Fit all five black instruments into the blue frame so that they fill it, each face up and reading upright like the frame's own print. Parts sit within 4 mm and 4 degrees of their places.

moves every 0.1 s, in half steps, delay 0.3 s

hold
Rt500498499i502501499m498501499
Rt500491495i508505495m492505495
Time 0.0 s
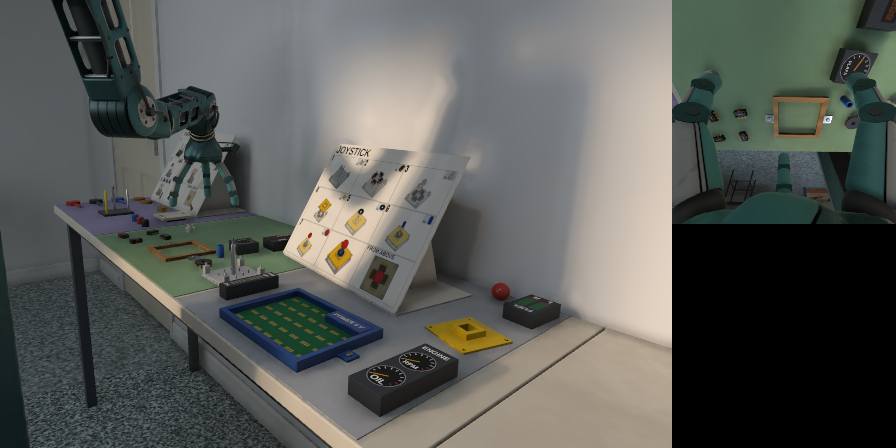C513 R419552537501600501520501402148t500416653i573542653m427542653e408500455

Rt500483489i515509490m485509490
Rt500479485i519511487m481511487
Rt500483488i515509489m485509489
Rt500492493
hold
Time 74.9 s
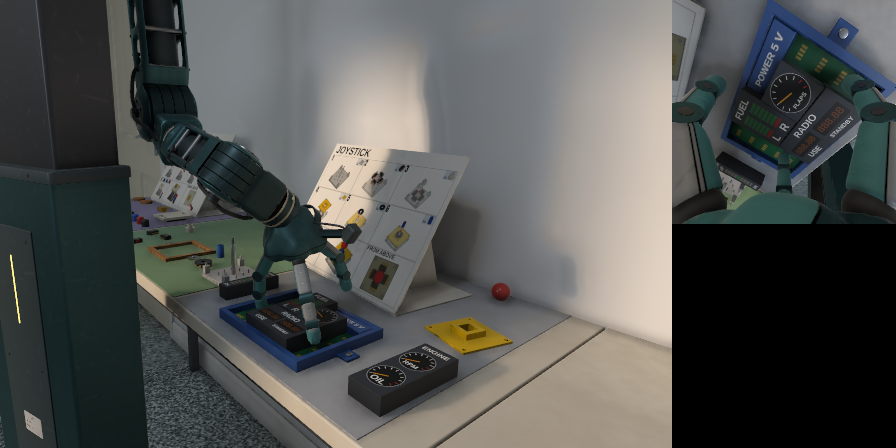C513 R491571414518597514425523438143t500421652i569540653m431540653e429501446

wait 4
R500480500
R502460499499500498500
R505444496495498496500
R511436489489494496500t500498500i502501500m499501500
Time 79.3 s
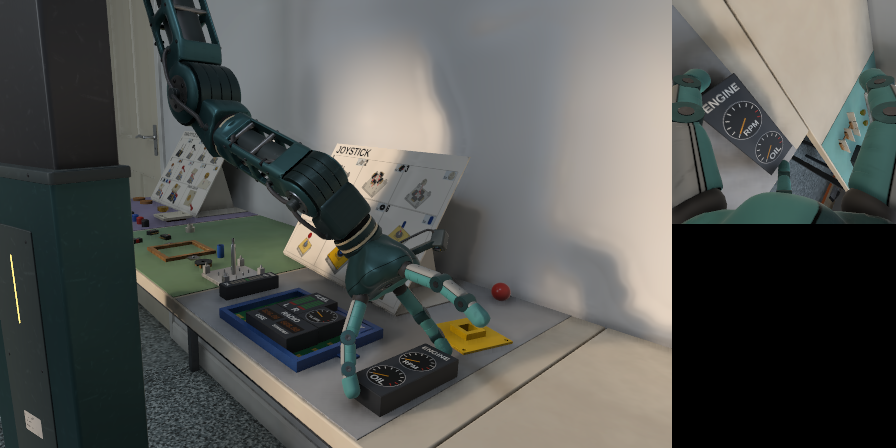C513 R528568371544569443454464419148t500409649i580546648m419547648e450494430

Rt500506502i494497503m511494505
Rt500508503m509494504
R500494500t500513505i491495504m512493505
R500488500i493496502m511493505
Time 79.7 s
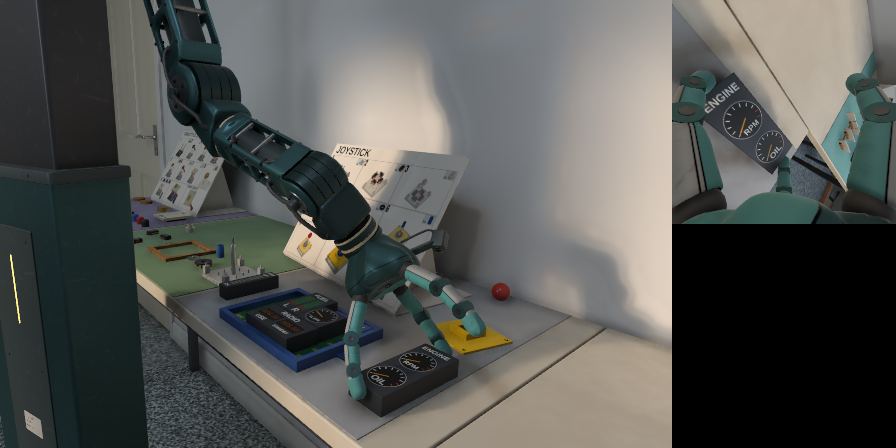C513 R528568371544569443454464419148t500411649i573542652m424544650e450494430

R500476500t500511504m511492505
R498460501m513492506
R498450501
R500450500m513491505
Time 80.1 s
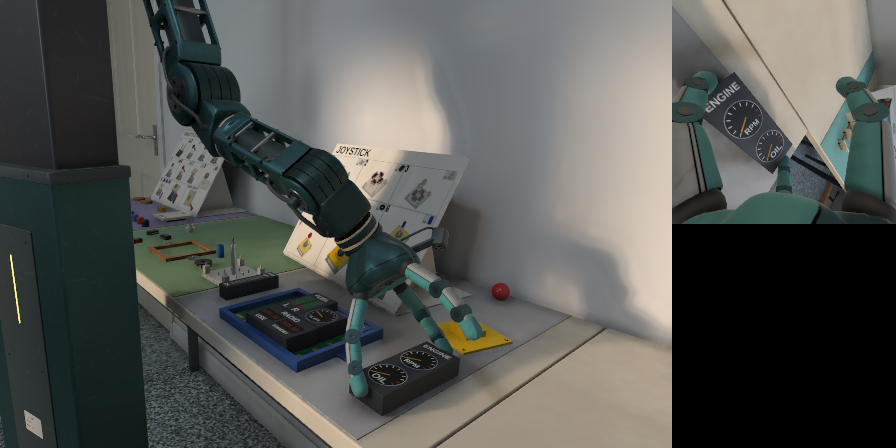C513 R528567371544569443454464419148t500413650i563537656m424544651e449494430

R500462500m513491505
R500482500m513491505
Rm512492505
R500500500m512492505
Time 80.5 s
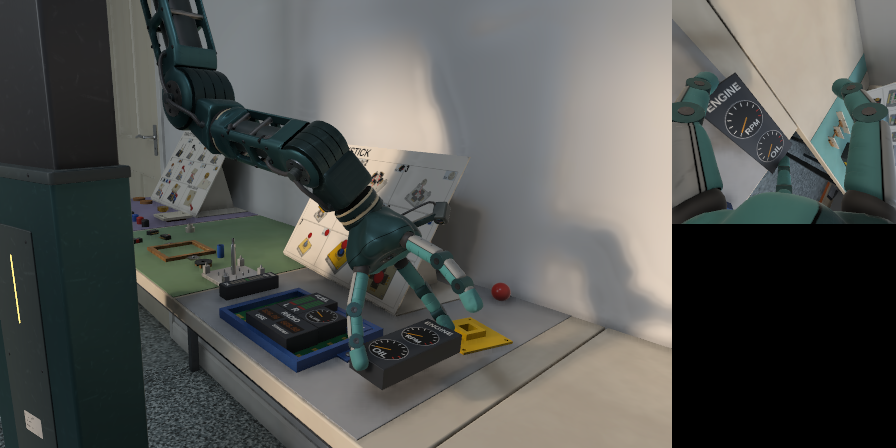C513 R528558371544569443454464419147t500413651i561535656m423544651e447496432

Rm512491505
R495494506t501510504m511491505
R483488518t501510504m511491505
R471480532499500498500m511491505
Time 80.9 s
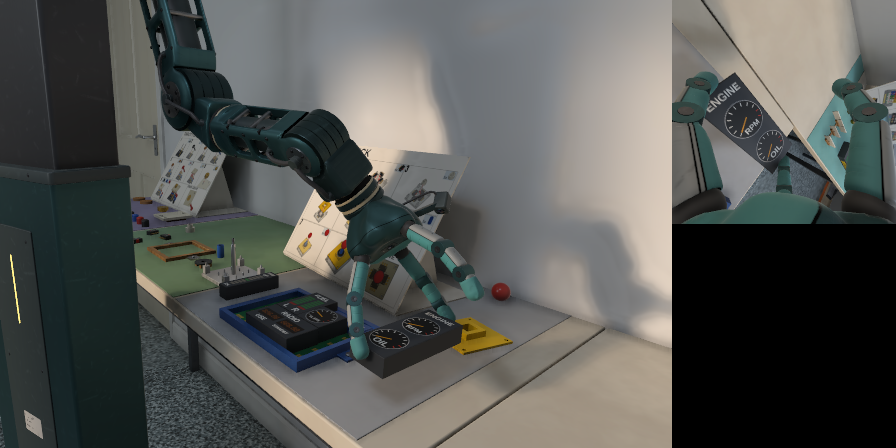C513 R528555371544570443454464419147t500413651i561535656m424544651e446496433

R460470546t501511503m511491504
R451462558499498498500t501510503m511491504
R443456564t501510503m511491504
R438456567497500500500t501510503m512491505
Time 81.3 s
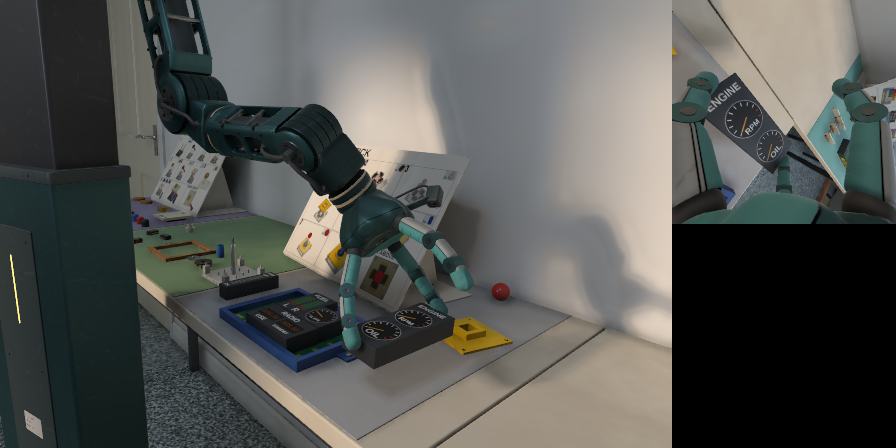C513 R525553374545569443454464419147t500413651i561535656m423544651e442498437

R435460570496500498500t501510503m512491505
R435474573t501510503m512491505
R433490574499500498500t501510503m512491505
R436512571t501510503m512491505
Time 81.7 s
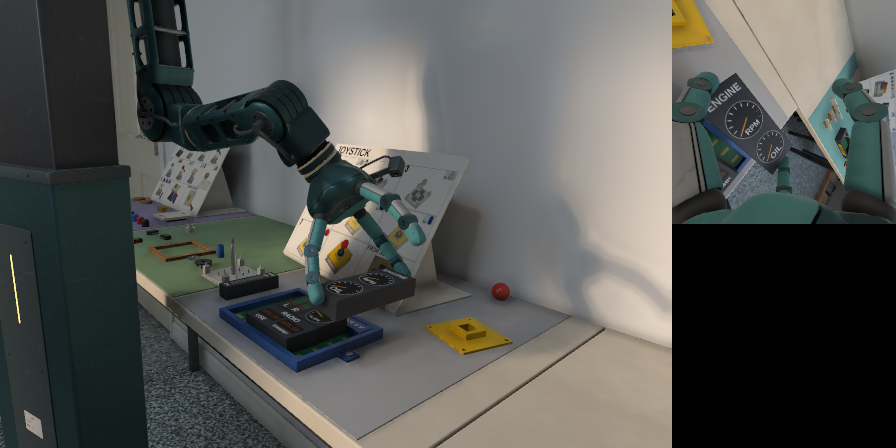C513 R514544388546568443454463419147t500414651i561535656m423544650e429501449

R438532570t501510503m511491505
R438544567t501510503m511491505
R437548566500498500500t501510503m511491505
R441544561t501510503m512490505
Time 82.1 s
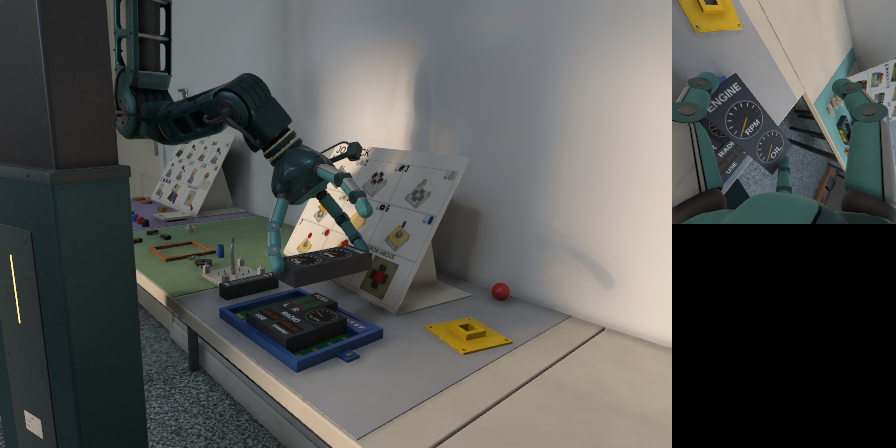C513 R500542403547567442454463420147t500414651i561535656m423544650e412500462

R446536554t501510503m512490505
R457526543501498502500t501510503m512490505
R469520529t501510503m511491505
R484512515t501510503m511491505
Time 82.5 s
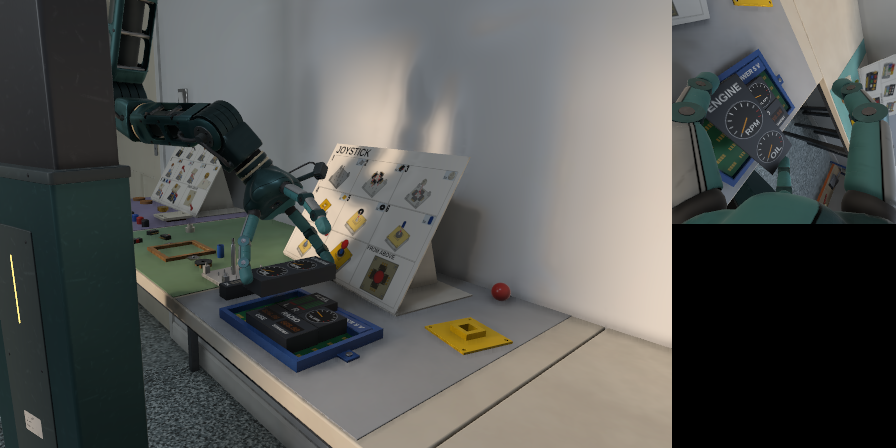C513 R487552417547567442454462419147t500414651i561535656m423545650e396495470

R493506508t501510503m511491505
Rt501510503m511490505
Rt501510503m511490505
Rt501510503m511490505
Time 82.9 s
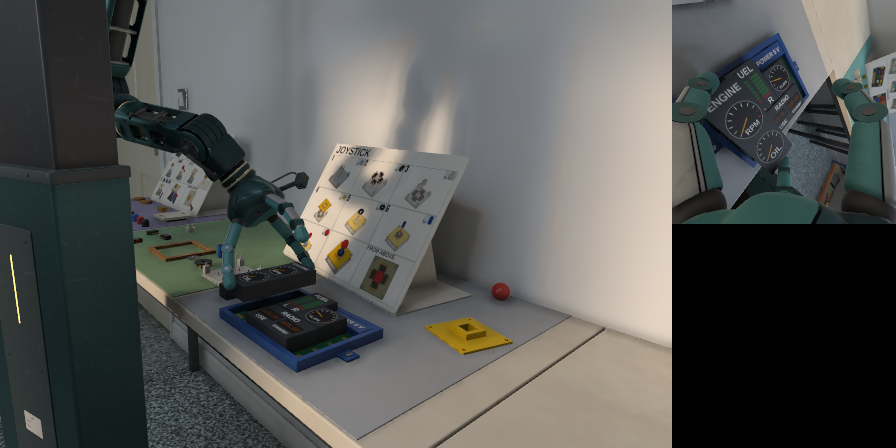C513 R480556424547567443455462419147t500414651i561535656m423545650e388492471

Rt501510503m511490505
Rt501510503m511490505
Rt501510503m511491505
Rt501510503m511491505
R501502502t501510503m511491505
R502508503500498500500t501510503m511491505
R502514503499498498500t501510503m511491505
R501518502t501510503m511491505
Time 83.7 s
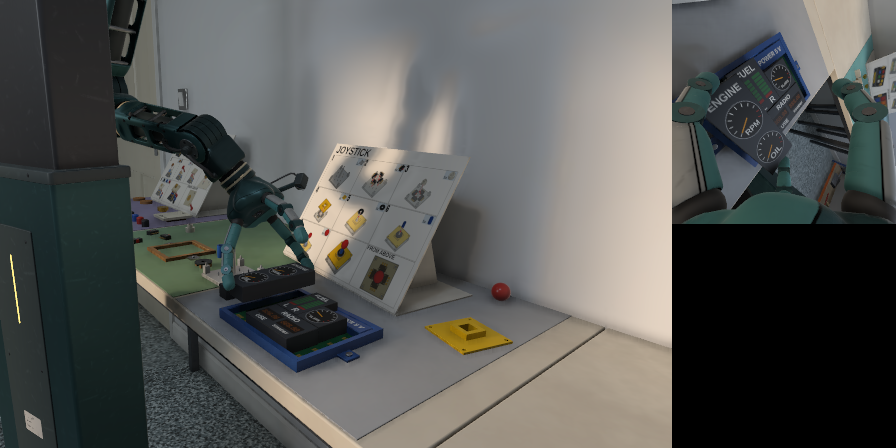C513 R480556424547567443455462419147t500414651i561535656m423545650e388492471

R500522503t501510503m511491505
R500520500t501510503m511491505
R502520499t501510503m512491505
R502520499t501510503m512491505
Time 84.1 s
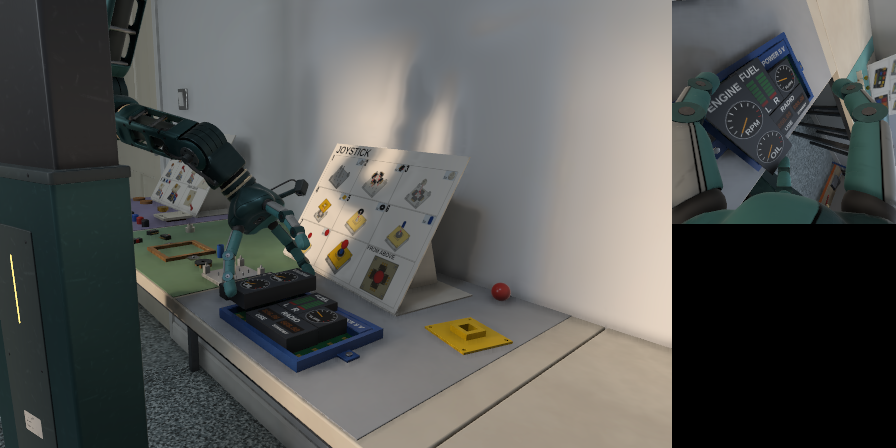C513 R480560425548567443456462419147t500414651i561535656m423545650e388492470

R500518500t501510503m512491505
R500514500t501510503m512491505
R500510500t501510503m512491505
R500506500t501510503m512491505
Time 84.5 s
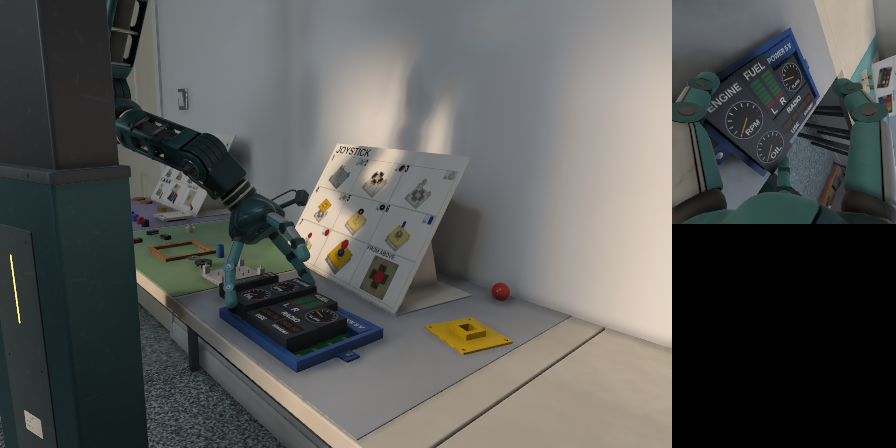C513 R481564425548567443456462419147t500414651i561535656m423545650e390493469

R500504500t501510503m512491505
Rt501510503m512491505
Rt501510503m512491505
Rt501510503m512491505
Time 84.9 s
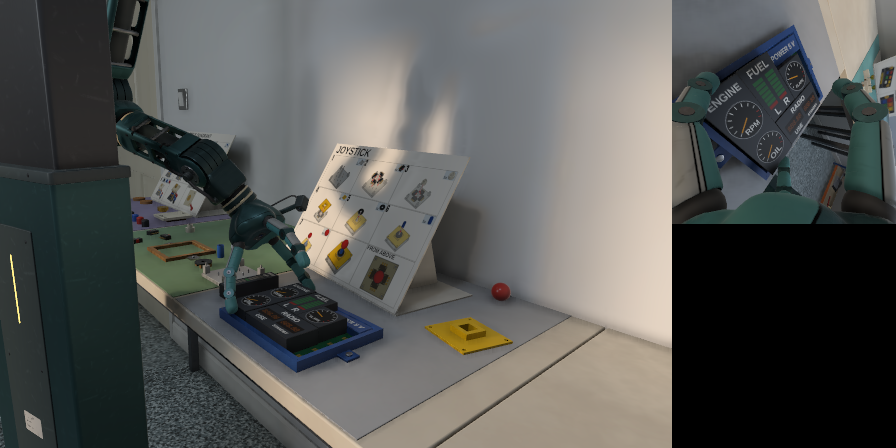C513 R481566425548567443456462419147t500414651i561535656m423545650e391494469

Rt501510503m512491505
Rt501510503m512491505
Rt501510503m512491505
Rt500505502m506496503
R500498500t500499500m500500501
Ri501501500m499500499
R498498501t500499500i502501500m499500499
Rt500499499i503502500m499501498
Rt500498499i503502500m498501498
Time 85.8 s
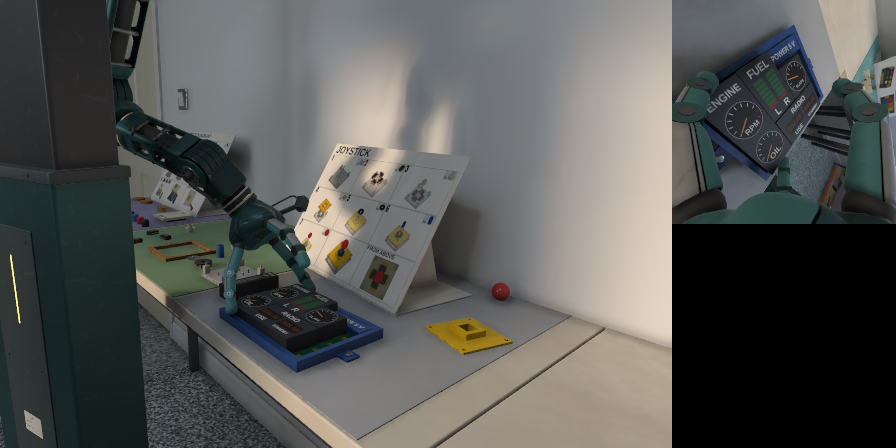C513 R481566425548567443456462419148t500412651i561535656m421546650e391494469

R500500500t500492495i512507494m493504494
R502498499i515509492
Ri514508492m496502497
R502496499t500499499i509505494m500500501
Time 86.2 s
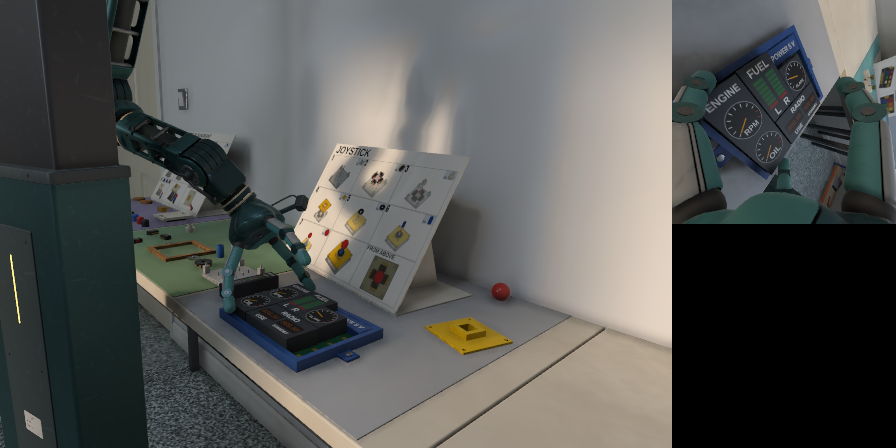C513 R481566425548567443456462419148t500410650i565537656m420546648e391494469

R502496499i505503497m503498502
R500498497i503502498
R500498497m502499501
hold
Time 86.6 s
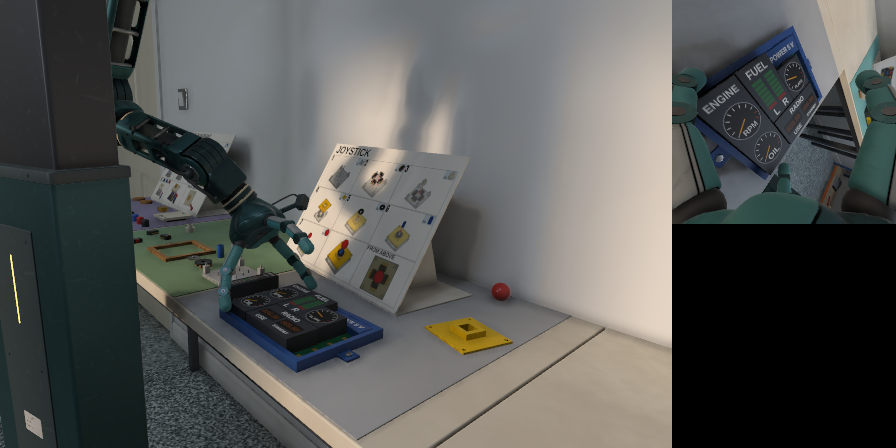C513 R481565424548567443456462419148t500404646i580546647m415549644e391494469

hold
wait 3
R500484500
R501466502
R498448504501500502500
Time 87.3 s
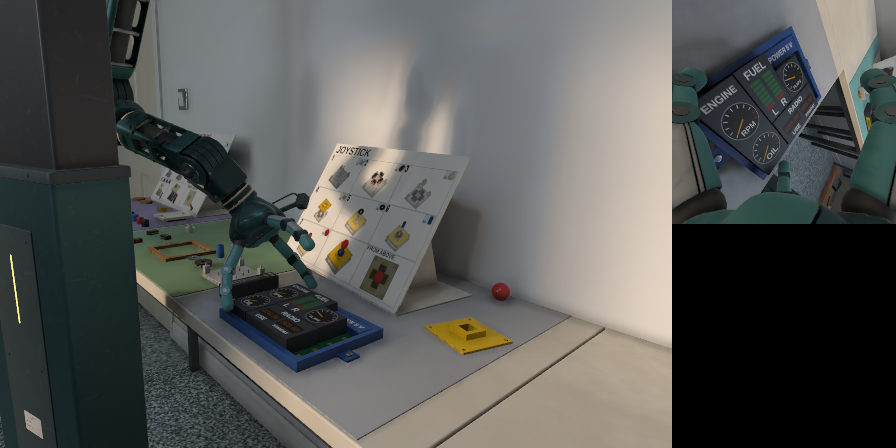C513 R481565424548567443456462419148t500404646i582547646m418548646e391494469

R494440509504500502500t500503502i498499501m501499501
R480452530512500509500t500509506i494496505m506496505
R467470553521500517500t500512507i491495507m509495507
R457486563524500522500t500511504i491495505m510494505
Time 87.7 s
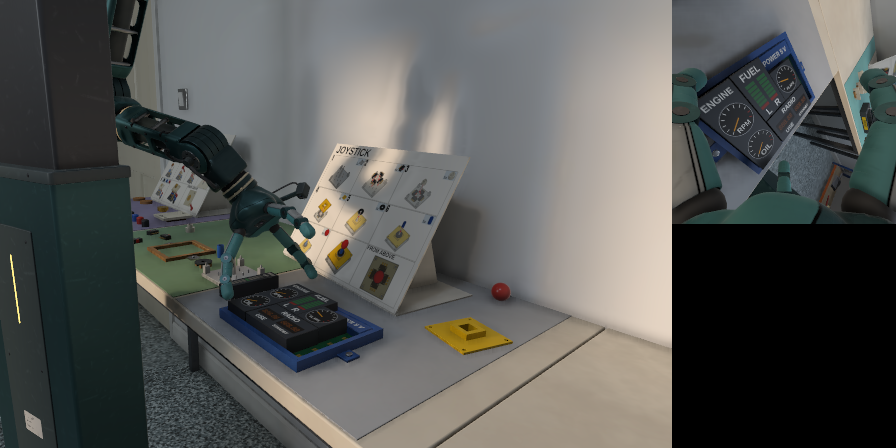C513 R481559425548567443456463418148t500404646i582547646m418548646e389493470

R456496564524500522500t500500499i497498501m503498501
R462510559523500520500t500502500i494496502m506496502
R472520549519502515500t500498500i497498501m502499501
R480522536514502512500t500502501m503498501
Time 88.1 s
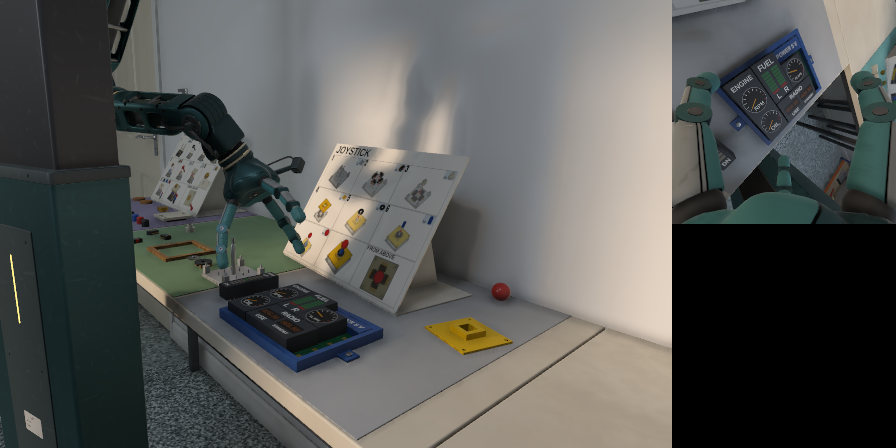C513 R475552434540578453460469414148t500416652i575543652m425543651e383490467

R487516525509500508500t500503501
R494510512506500505500t500505502i496498502m505497502
Rt500502500i500500499m500500499
R500500500t500503501i497498501m504498501
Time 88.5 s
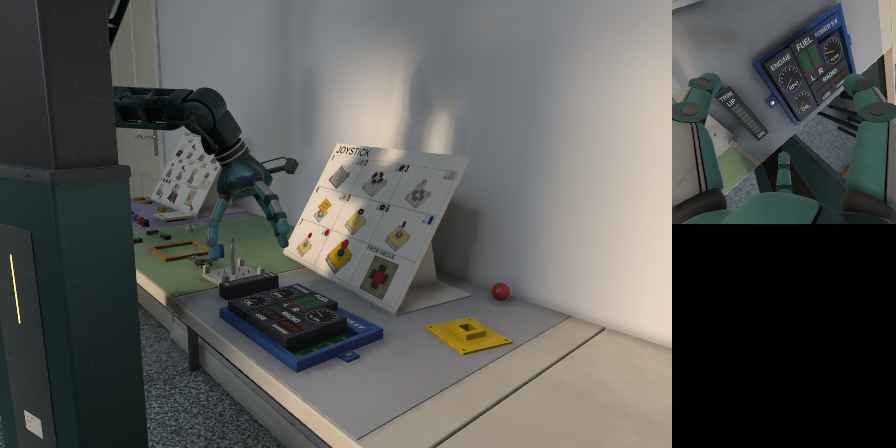C513 R468555445530588464462477410148t500416652i570541653m429541653e379489461

Rt500506501i493496502m507496502
Rt500499499i502501499m498501499
Rm496502499
Rt500496499i505503498
